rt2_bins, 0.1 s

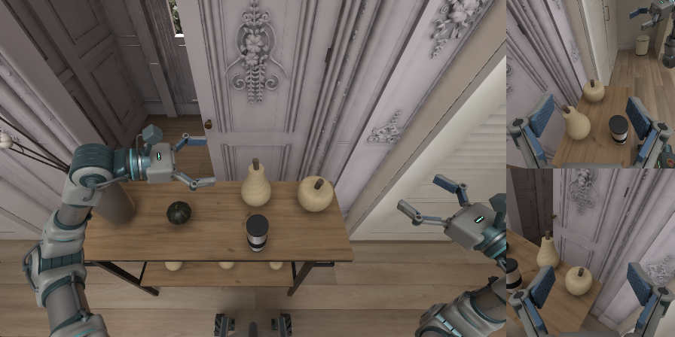R 386 -373 906, 88 43 -19, 46 -85 26, 96. L 442 97 946, 34 -89 -29, -93 -27 -25, 96. Base. Head 0 49. Camera 110 -1 1306, 65 0 -76, 0 -100 0

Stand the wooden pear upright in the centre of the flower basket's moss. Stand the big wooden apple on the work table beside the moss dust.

0 140 126 114 128 134 126 0 138 124 122 133 135 137 0 128 128 128 128 128
